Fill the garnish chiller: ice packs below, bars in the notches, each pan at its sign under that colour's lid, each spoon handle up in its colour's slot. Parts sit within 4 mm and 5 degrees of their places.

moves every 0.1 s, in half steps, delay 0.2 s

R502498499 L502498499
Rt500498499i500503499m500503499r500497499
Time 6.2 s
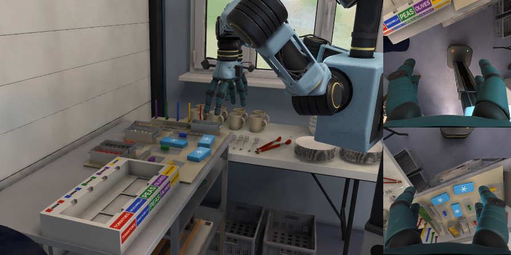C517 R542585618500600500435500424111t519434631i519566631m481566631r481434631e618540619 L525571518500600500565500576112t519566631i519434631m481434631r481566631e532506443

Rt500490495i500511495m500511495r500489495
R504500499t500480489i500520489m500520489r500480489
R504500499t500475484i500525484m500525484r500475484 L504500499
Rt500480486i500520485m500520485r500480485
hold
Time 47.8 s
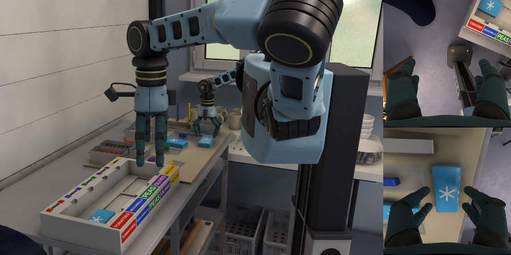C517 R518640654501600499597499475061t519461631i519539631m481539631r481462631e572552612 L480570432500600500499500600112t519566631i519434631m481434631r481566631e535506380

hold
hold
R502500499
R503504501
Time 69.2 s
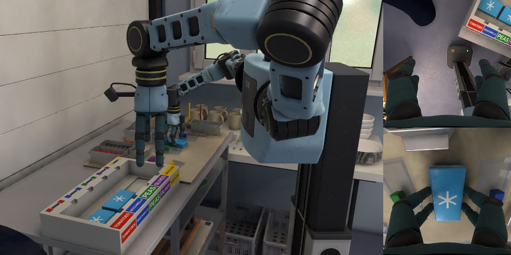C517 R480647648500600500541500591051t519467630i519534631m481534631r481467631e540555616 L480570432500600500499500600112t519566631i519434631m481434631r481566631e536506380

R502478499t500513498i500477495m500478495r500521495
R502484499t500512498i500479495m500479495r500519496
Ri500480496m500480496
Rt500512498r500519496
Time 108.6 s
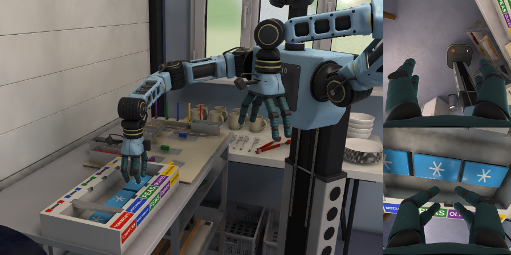C517 R458629521500600500518500598026t519479631i519521631m481521631r481478631e483562590 L546570473500600500451500587112t519566631i519434631m481434631r481566631e618506451

B478477511
B486485507
R501500494500500500500 B494494503
hold
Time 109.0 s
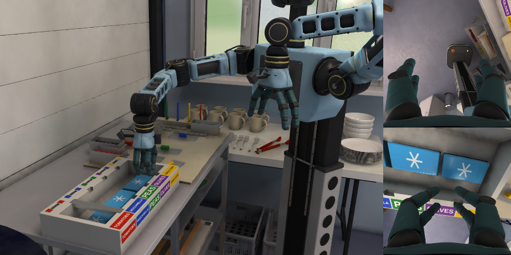C517 R463629533500600500514500599026t519479631i519521631m481521631r481478631e487562603 L554570489500600500447500585112t519566631i519434631m481434631r481566631e627506470

hold
hold
hold
hold
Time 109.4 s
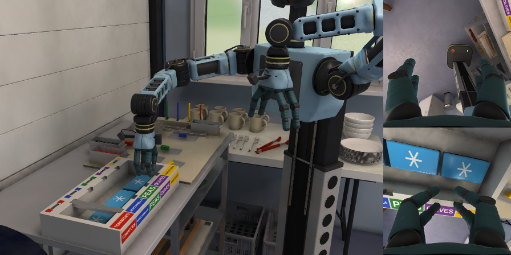C517 R464629532500600500514500599026t518479631i519521631m481521631r481478631e487562604 L554571488500600500447500585112t519566631i519434631m481434631r481566631e629506473

hold
hold
hold
hold
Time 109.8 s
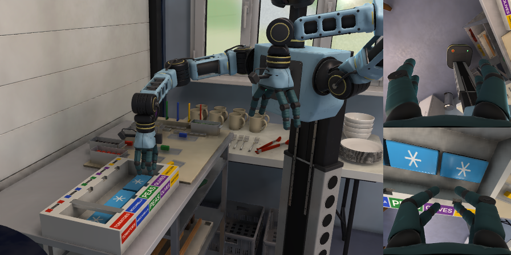C517 R464629533500600500514500599026t519479631i519521631m481521631r481478631e487562605 L555570489500600500447500585112t519566631i519434631m481434631r481566631e629506473

hold
hold
R501488523m500499500
R497480547500502500500i500500501r500501500
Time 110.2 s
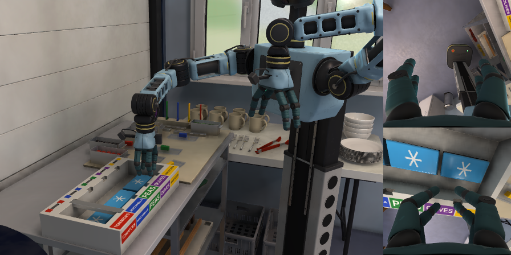C517 R464629532500600500514500599026t519479631i519521631m481521631r481478631e487562605 L555571489500600500447500585112t519566631i519434631m481434631r481566631e629506473

R495480584500504500500
R493486617500504500500
R491492640500506500500
R490496650500506500500m500501500
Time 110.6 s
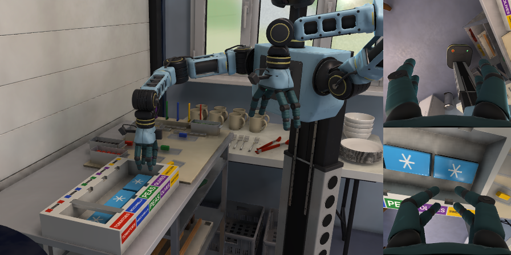C517 R463627540500600500515500599026t518479631i519521631m481520631r481479631e486561611 L555571488500600500447500585112t519566631i519434631m481434631r481566631e629506473

R490498652502506499500
R491500654502506499500
R491500654502506499500
R491500654502506499500
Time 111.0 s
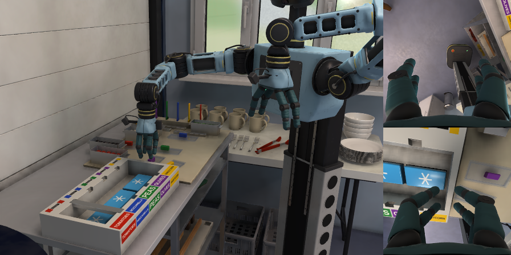C517 R461626563499600499518501598026t519479631i519521631m481521631r481479631e485559633 L554570489500600500447500585112t519566631i519434631m481434631r481566631e629506473

R491500654502506499500
R491500654502506499500
R491500654502506499500
R491500654502506499500
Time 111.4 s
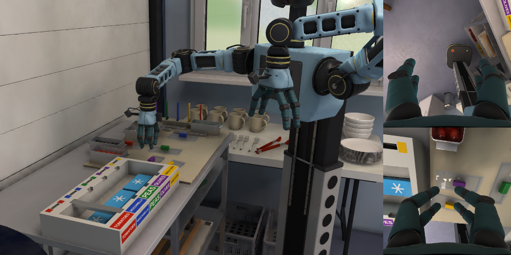C517 R459626587499600499522501598026t518479631i519521631m481521631r481479631e491558653 L554570489500600500447500585112t519566631i519434631m481434631r481566631e629506473

R491500654502506499500
R491500651502506499500
R491500651503506501500
R491500651503506501500
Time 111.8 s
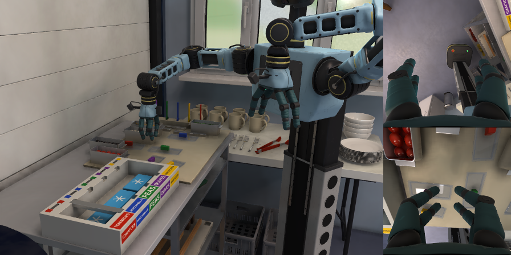C517 R458626611500600499525501597026t519479631i519521631m481521631r481479631e502555669 L554570489500600500447500585112t519566631i519434631m481434631r481566631e629506473

R491500651503508501500
R491498651
R491498651500506500500e557490537
R491498651500506500500e550492529
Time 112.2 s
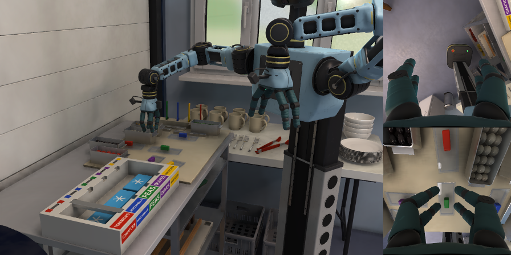C517 R456627635500600500528500596026t518479631i519521631m481521631r481479631e514553679 L554570489500600500447500585112t519566631i519434631m481434631r481566631e629506473

R491500651500506500500e545496525
R491500651501508502500e535498518
R491500651
R492500649503506501500
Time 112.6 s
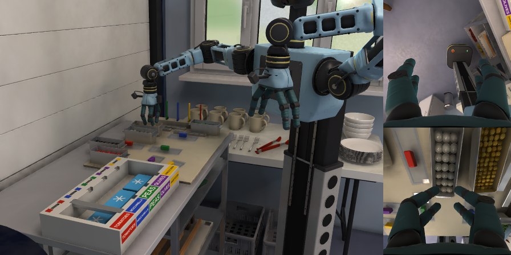C517 R454627659500600499531501595026t519479631i519521631m481521631r481479631e522551684 L554570489500600500447500585112t519566631i519434631m481434631r481566631e629506473

R493502650503506501500
R492506649502506499500
R491518644503506501500
R493532631501506502500
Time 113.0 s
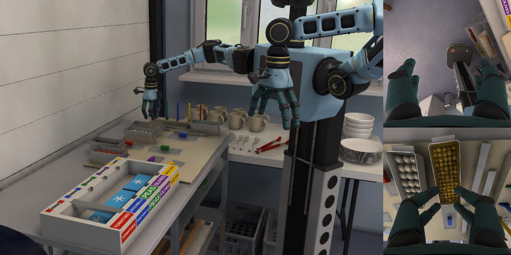C517 R452627683500600499535500594026t519479631i519521631m481521631r481479631e526551686 L554570489500600500447500585112t519566631i519434631m481434631r481566631e629506473

R496552596
R498568556
R499568524
R501558509
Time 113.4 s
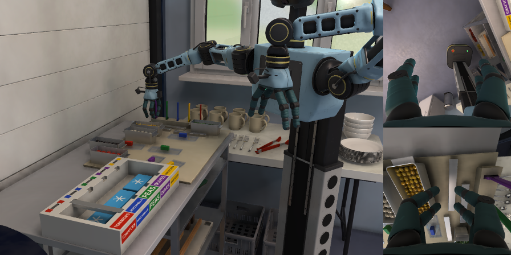C517 R451633702500600499537501593026t519479631i519521631m481521631r481479631e521552683 L554570489500600500447500585112t519566631i519434631m481434631r481566631e629506473

R501536502
R503518501503500501500
R503506501
hold
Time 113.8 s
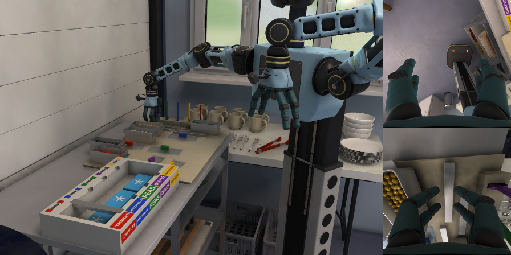C517 R450642704500600500537500593026t519479631i519521631m481521631r481479631e516554680 L554570489500600500447500585112t519566631i519434631m481434631r481566631e629506473

hold
hold
R502498499
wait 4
R504498495
hold
hold
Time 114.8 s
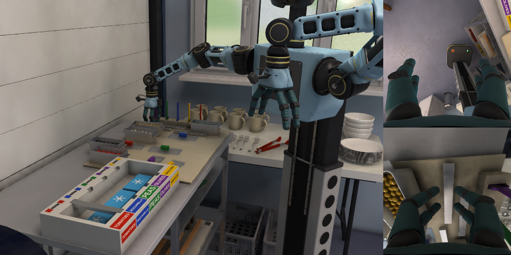C517 R450643705500600500538500593026t519479631i519521631m481521631r481479631e515555680 L554570489500600500447500585112t519566631i519434631m481434631r481566631e629506473

hold
hold
R504498502
R505500504500502500500
R505502504
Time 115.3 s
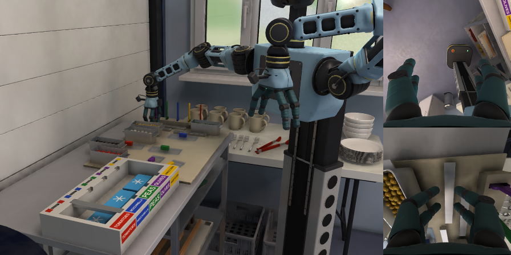C517 R451643704500600500538500593026t519479631i519521631m481521631r481479631e516554680 L554570489500600500447500585112t519566631i519434631m481434631r481566631e629506473

R504504502
R504512499
R504520499
R504526499
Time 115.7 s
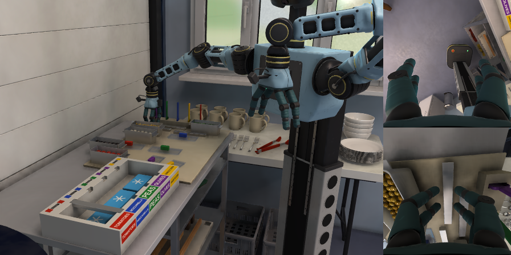C517 R451643705500600500538500592026t519479631i519521631m481521631r481479631e516555680 L554570489500600500447500585112t519566631i519434631m481434631r481566631e629506473

R502528499
R502520499
R502512499
hold
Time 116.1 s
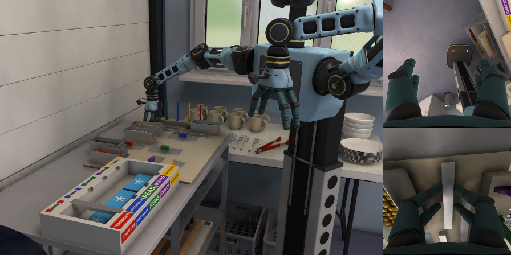C517 R451648705500600500538500592026t519479631i519521631m481521631r481479631e514556679 L554570489500600500447500585112t519566631i519434631m481434631r481566631e629506473

R503500501
hold
hold
Rt500505500i500494500m500495500r500505500
hold
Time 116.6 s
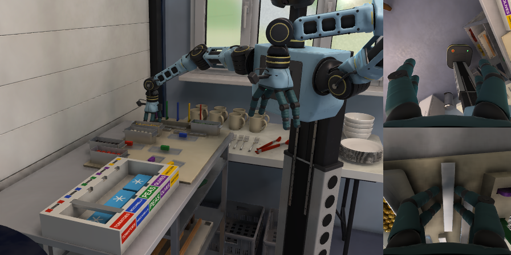C517 R451649705500600500538500592026t519479631i519521631m481521631r481479631e513557678 L554570489500600500447500585112t519566631i519434631m481434631r481566631e629506473

Rt500505500m500495500
Rt500505498i500490497m500491497r500508497
Rt500512494i500479490m500480491r500520491
Rt500515493i500475487m500475488r500524488
Rt500514494i500477489m500477489r500522489
